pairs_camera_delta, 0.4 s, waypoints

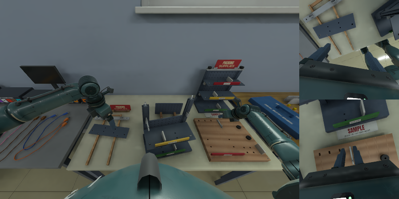R 520 123 720, 0 31 95, 100 0 0, 24. L -220 106 504, 0 74 67, 79 41 -45, 110. Base. Head 0 42. Camera 641, 0 -74 -67

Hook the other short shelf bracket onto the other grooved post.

R: position x=+1 y=+38 z=+34 | L: position x=+0 y=+0 z=+0
